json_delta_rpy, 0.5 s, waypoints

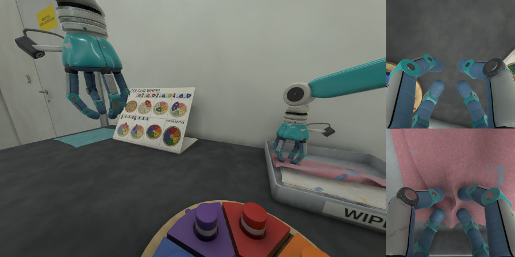R 550 -356 23, -1 0 -100, -27 96 0, 25, tips 0 -19 123, 20 0 123, 0 20 123, -19 0 123. L 447 154 205, 16 3 -99, 61 78 12, 27, tips 0 20 123, 20 0 123, 0 -20 123, -20 0 123. Base. Camera 171 -6 241, 96 -6 -27, -7 -100 0

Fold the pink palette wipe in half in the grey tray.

{"right": {"position": {"x": 2.2, "y": 2.9, "z": -0.3}, "grip": 0.08, "thumb": {"thumb_x": 0.0, "thumb_y": 7.6, "thumb_z": 0.0}, "index": {"index_x": -9.0, "index_y": 0.0, "index_z": 0.2}, "middle": {"middle_x": 0.0, "middle_y": -8.8, "middle_z": 0.2}, "ring": {"ring_x": 8.4, "ring_y": 0.0, "ring_z": 0.2}}, "left": {"position": {"x": 0.0, "y": -0.2, "z": -0.2}, "index": {"index_x": 0.3, "index_y": 0.0, "index_z": 0.4}, "middle": {"middle_x": 0.0, "middle_y": -0.5, "middle_z": 0.3}, "ring": {"ring_x": 0.1, "ring_y": 0.0, "ring_z": 0.0}}, "base": {"forward": -0.1, "left": 0.0, "turn_left": 0.0}}
